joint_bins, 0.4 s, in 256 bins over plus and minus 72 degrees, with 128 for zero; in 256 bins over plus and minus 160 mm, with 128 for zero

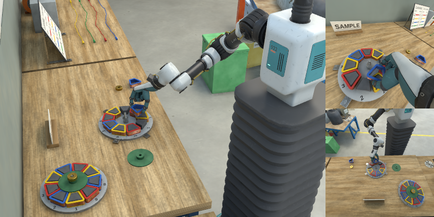R joints -25 49 113 3 -62 107, 379 -472 75, 37 15 -92, 38 -93 0, 31, tips 15 14 124, 16 77 126, 6 45 63, -10 42 57, -22 42 51. Torso joints 444. Base. Camera 1057 851 1093, -43 -70 -57, -85 52 0

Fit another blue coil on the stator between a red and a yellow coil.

131 118 128 129 135 106 43 128 128 128 128 128 128 128 128 128 128 128 128 128 128 128 128 128 128 128
